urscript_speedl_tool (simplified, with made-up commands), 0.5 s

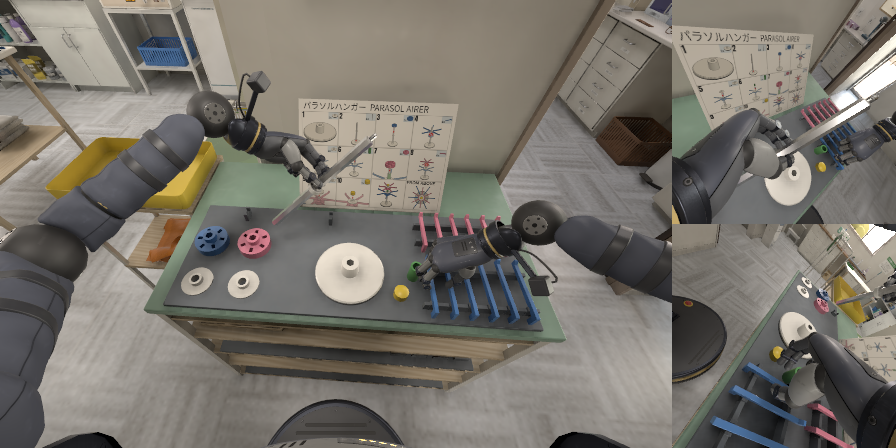R 221 541 276, 0 100 0, -100 0 7, 30, tips 15 24 124, 23 70 125, 6 69 125, -10 41 66, -22 39 60. L -32 378 422, 63 59 -50, -40 -30 -86, 10, tips 14 -35 124, 24 -59 126, 5 -60 125, -10 -43 56, -22 -41 51. Base. Head 0 51. Camera 627, 0 78 63, 100 0 0

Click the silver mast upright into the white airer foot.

right: speedl(in_tool([0.000, 0.000, 0.000, 0.00, 0.00, 0.00]), a=5)
right: rq_move(176)
right: set_thumb([0.000, 0.000, 0.000])
right: set_index([0.000, 0.000, 0.000])
right: set_middle([0.000, 0.000, 0.000])
right: set_ring([0.000, 0.000, 0.000])
right: set_little([0.000, 0.000, 0.000])
left: speedl(in_tool([0.094, 0.076, 0.111, 0.01, 1.01, 0.52]), a=5)
left: rq_move(255)
left: set_thumb([0.000, 0.000, 0.000])
left: set_index([0.000, 0.000, 0.000])
left: set_middle([0.000, 0.000, 0.000])
left: set_ring([0.000, 0.000, 0.000])
left: set_little([0.000, 0.000, 0.000])
set_base([0.000, 0.000, 0.000])
set_head([0.00, 0.00])
